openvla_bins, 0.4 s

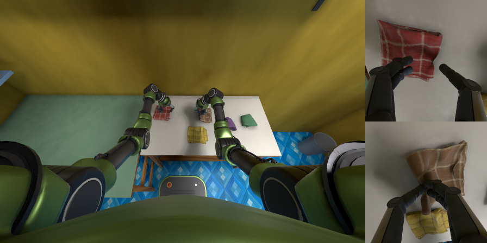R 141 -70 965, 2 46 89, 99 13 -9, 0, tips 0 -10 146, 12 4 148, -12 8 147. L -128 -88 977, 2 48 88, 100 3 -3, 53, tips 0 36 146, 12 -34 147, -12 -34 147. Base. Head 0 60. Camera 856, 0 -49 -87

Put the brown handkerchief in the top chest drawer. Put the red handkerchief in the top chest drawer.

128 128 128 128 128 128 0 128 128 128 128 128 128 128 128 128 131 130 129 128 128 128 113 128 128 128 128 128 128 128 128 128 128 128 128 128 128
